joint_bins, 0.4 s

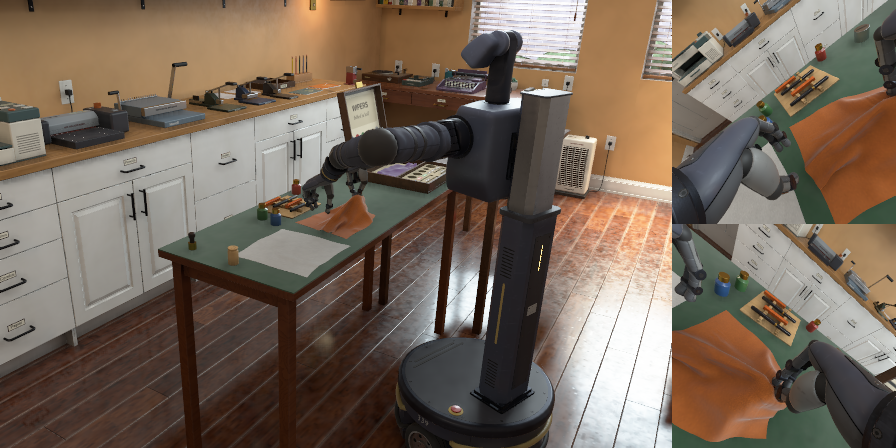R joints 72 -10 -86 94 36 -89 80, 421 219 858, -1 5 -100, 93 36 1, 0, tips 14 37 124, 24 47 125, 5 49 124, -10 43 56, -22 42 51. L joints 66 111 -85 136 55 -42 58, 359 414 865, 3 -11 -99, -97 -22 0, 40, tips 14 -19 124, 24 -75 125, 6 -75 125, -10 -40 66, -22 -39 59. Torso joints 614. Base. Camera -1050 1497 1510, 72 -59 -37, -62 -78 3

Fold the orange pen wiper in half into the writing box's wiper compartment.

133 128 129 128 134 129 130 0 128 128 128 128 128 128 128 128 128 128 128 128 128 128 128 127 134 134 126 146 133 115 133 129 129 128 128 126 128 128 126 128 128 128 128 128 128 128 127 128 128 128
